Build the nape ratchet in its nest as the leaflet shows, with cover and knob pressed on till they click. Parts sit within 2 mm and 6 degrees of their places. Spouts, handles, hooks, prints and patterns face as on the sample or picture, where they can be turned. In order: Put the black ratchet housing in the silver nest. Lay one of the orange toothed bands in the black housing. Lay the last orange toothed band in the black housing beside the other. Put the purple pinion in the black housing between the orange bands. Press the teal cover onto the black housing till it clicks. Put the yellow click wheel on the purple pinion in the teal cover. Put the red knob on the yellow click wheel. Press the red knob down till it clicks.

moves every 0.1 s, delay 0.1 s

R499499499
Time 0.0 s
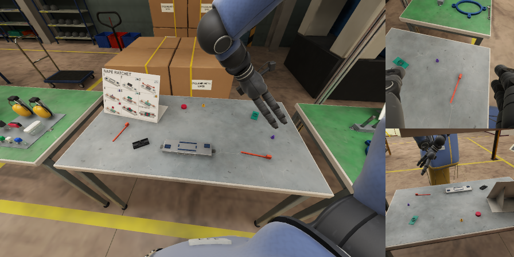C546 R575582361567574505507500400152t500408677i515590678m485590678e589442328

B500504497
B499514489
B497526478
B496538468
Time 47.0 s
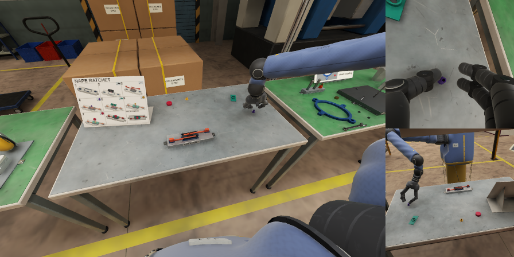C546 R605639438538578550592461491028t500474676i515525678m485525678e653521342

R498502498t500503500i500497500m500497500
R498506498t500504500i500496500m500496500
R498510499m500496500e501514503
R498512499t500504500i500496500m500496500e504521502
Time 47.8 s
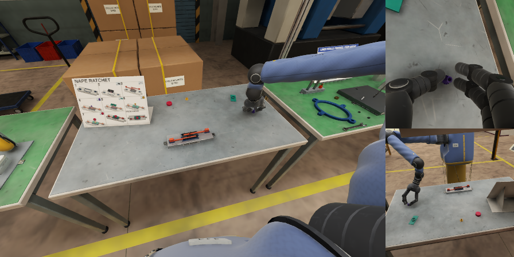C546 R605645438538578550591461491015t500481676i515518678m485518678e653528343

R499499499t500504500i500496500m500496500
Rt500504500i500496500m500496500
Rt500504500i500496500m500496500
Rt500504500i500496500m500495500
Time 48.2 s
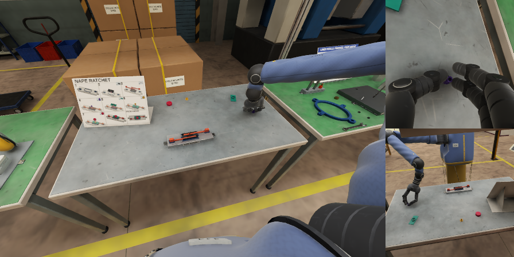C546 R605645438538578550591461491005t500486676i515513678m485513678e654528344

Rt500499500i500496500m500501500
Ri500496500
Rt500502499i500500499m500497499
Rt500505498i500499499m500494498
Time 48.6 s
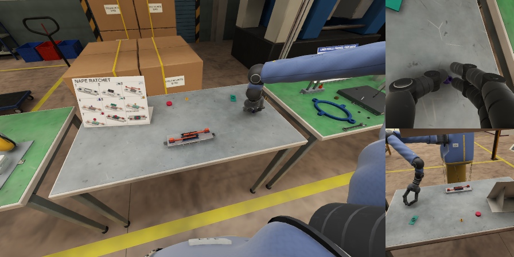C546 R605645438538578550591461491003t500485677i515509678m485514678e654528344

hold
Rt500504499
R499497499
R499492499
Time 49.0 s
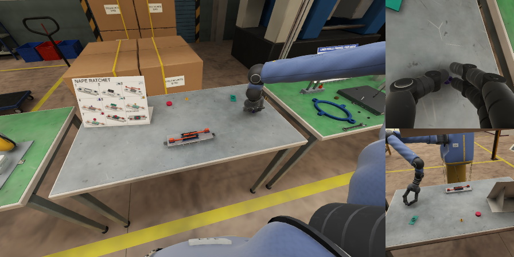C546 R605645438538578550591461491001t500487676i515509677m485512678e653528344

R498484498
R496472497
R491462494
R480459489500499499500e494482501
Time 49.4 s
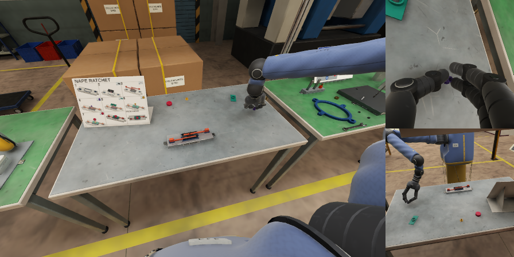C546 R604637438538578550592461491001t500487676i515508677m485512678e654526342

R468463482e485478508
R458476478500499500500e474474515
R453489475499499500500e465466519
R451496473499499500500e455462522
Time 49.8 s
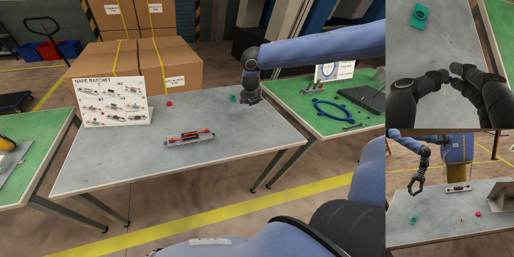C546 R589625430537577551592461493001t500487676i515508677m485512678e649516345

R450498472499498500500e455470522
R451498471e458482522
R451499471499498500500e458489522
R451500472499498500500e456492522
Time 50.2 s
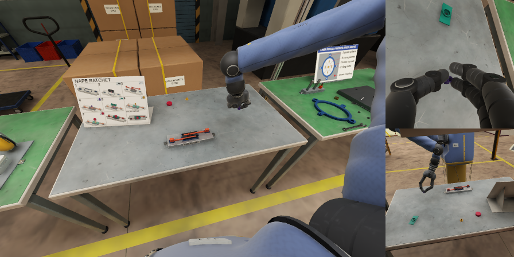C546 R568624418536578552592461495001t500487676i515508677m485512678e630502354

R451499473499498500500e453493521
R450498473500498500500e450489519
R451499472500498500500e446486516
R451499472499498500500e444486513
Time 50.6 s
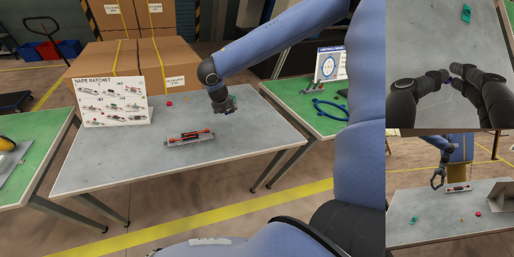C546 R550624408534578553592461498001t500487676i515508677m485512678e607496363

R451499472499498500500e443487511
R451498472499498500500e443489508
R451499472499498500500e443491506
R452499473500498500500e443492503
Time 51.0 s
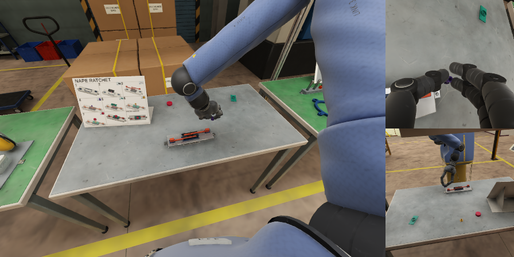C546 R526624395532578554592460502001t500487676i515508677m485512678e580489368

R451499473e443494502
R454501474500499501500e447497499
R458504477e451498497
R468508482499499500500e456497494
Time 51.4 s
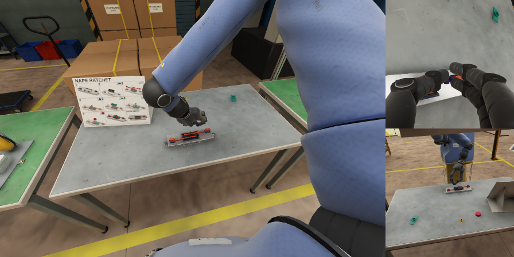C546 R508625385531578555592461503001t500487676i515508677m485512678e553486369

R478512487e461494492
R489510493e474494493
R497506497e487495495
R500503499e493494495
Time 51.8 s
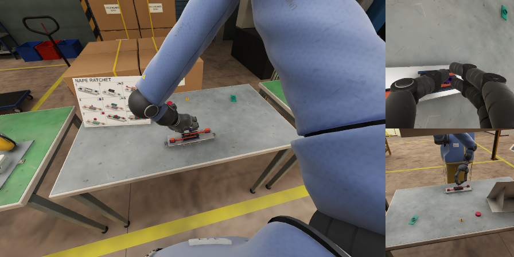C546 R498630379531578554592461504001t500487676i515508677m485512678e535483365

R500502499e494493494
Re493493493
Re494493494
hold
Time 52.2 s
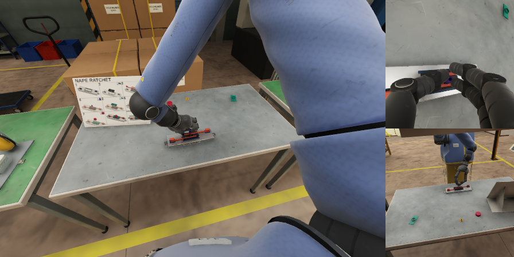C546 R498631379531578554592461505001t500487676i515508677m485512678e530479362

hold
hold
R499499499
hold
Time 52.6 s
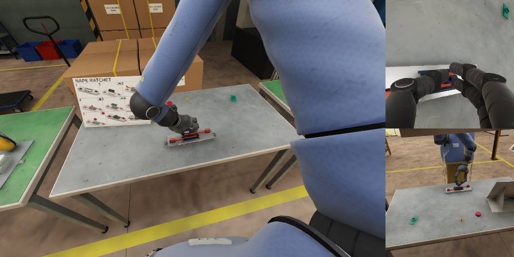C546 R498631379531578554592461505001t500487676i515508677m485512678e530478361

hold
R499499498500499500500
R498499497500497499500
R498500498500496499500
R499500498
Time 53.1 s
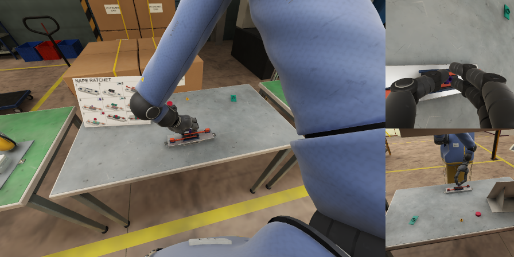C546 R498631379530578554592461506001t500487676i515508677m485512678e530478361

R500501499
R499503499
R499504499
R499504498
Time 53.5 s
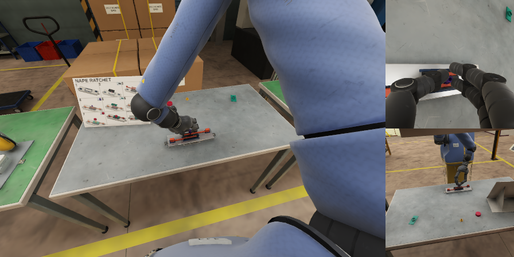C546 R497633379529578555591460509001t500487676i515508677m485512678e529479362

R499504498
R500504499
R500505499
R499505499
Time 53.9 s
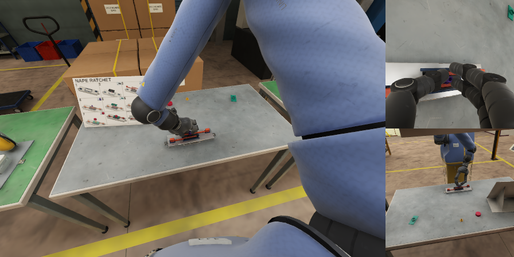C546 R497635379529578555591460508001t500487676i515508677m485512678e528481363

R499504499
R499504499
R500504499
R500504499
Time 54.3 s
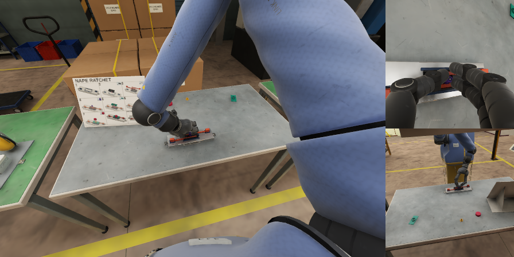C546 R497637379529578555591460508001t500487676i515508677m485512678e527484364

R499504499
R499504498
R499498499
hold
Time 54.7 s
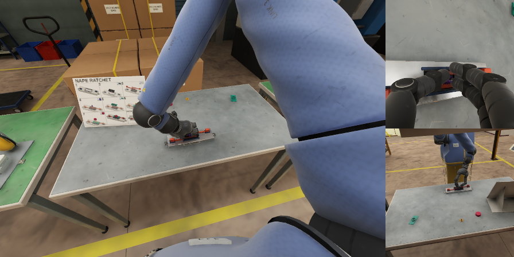C546 R497639379529578555591460508000t500489676i515508677m485513678e526485365

hold
hold
hold
hold
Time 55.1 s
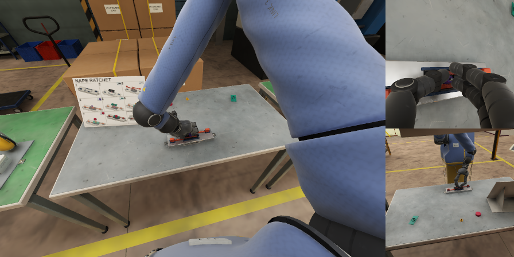C546 R497639379529578555591460508000t500488676i515508677m485513678e527485364

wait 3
Rt500501499m500496499
Rt500501500m500499500
Rt500499500i500501500m500501500
Rt500497500i500503500m500503500
Rt500496500i500505500m500504500
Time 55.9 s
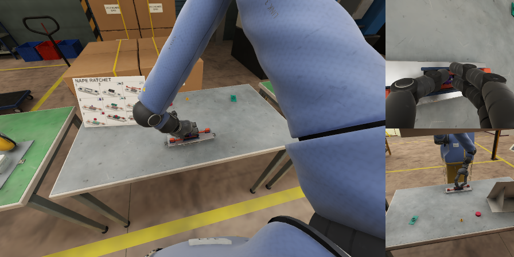C546 R497639379529578555591460508001t500488676i515508677m485514679e527485364

Rt500493500i500508500m500506499
Rt500483501i500516501m500513500
Rt500471500i500523501m500520499
Rt500469500i500521501m500518500
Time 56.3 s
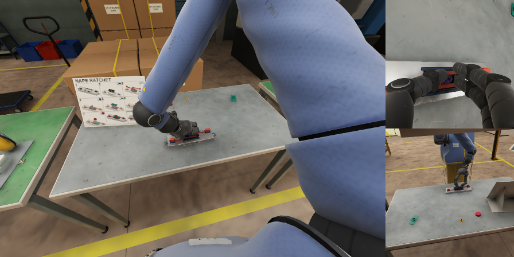C546 R497639379529578555591460508010t500484675i515514677m485519678e527485364

R499501499t500467501
Rt500470501i500507500
R498503499500500499500t500471502
Rt500472503
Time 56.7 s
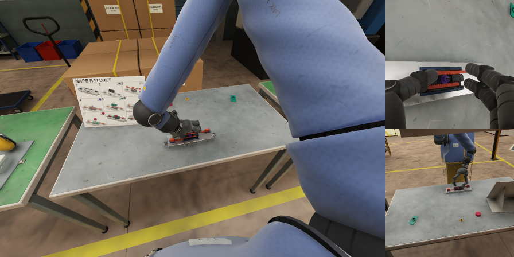C546 R498638379529578555592461508048t500466672i515537678m485538678e527484365

Rt500473504
R497503499t500472505
R497502499t500472505
R497500500t500472505
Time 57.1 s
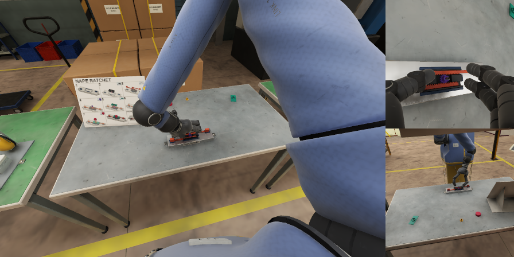C546 R498637379529578555591460508053t500462673i515539678m485538678e527484364

R498496500
R500491504
R506486512t500481502
R516483519499501500500t500512500
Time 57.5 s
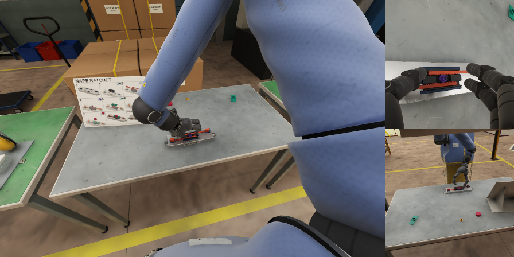C546 R497635379528578555592461509069t500446678i515539678m485538678e529482364

R525486527498501502500t500522499
R531491535498502503500t500521498e561496505
R533496539497502503500e563501504
R532498539496502504500e567505503
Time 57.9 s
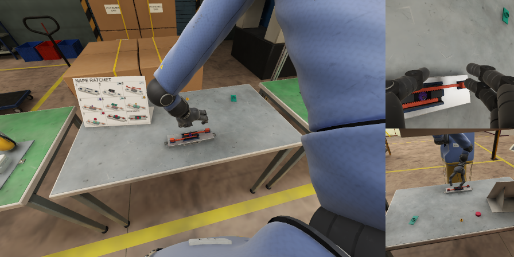C546 R506630389528580553592462508063t500452678i515539678m485538678e550478364

R532498539495503505500t500502500e568508501
R533497540495504506500e567510499
R533497539494504506500e563512496
R533498539493504506500e557514495
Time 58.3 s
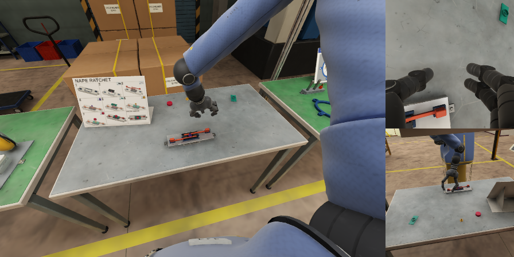C546 R520629407525585546595469507056t500459676i515539678m485538678e578480364

R531498539494504506500
R530498538494504506500e552529499
R531498538493505506500e558545502
R533498540493505506500e554553503
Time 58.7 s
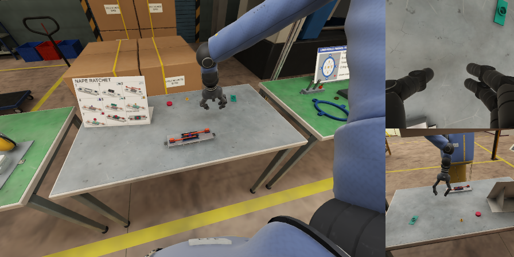C546 R536629427519592534598479503056t500460677i515539678m485538678e601487362

R534499540493505506500e538543502
R533499540494505505500
R531497539494505505500
R531496539493505505500
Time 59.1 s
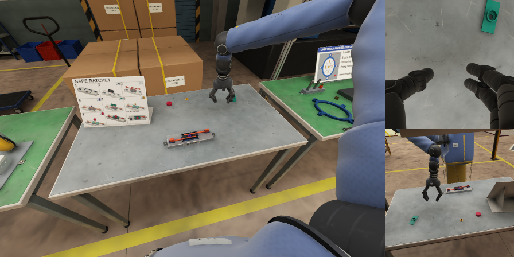C546 R551630444512597522599488497056t500460677i515539678m485538678e617504362

R533497540493504504500e499527510
R533499540494504504500
R534501540494505504500
R531502539495504503500
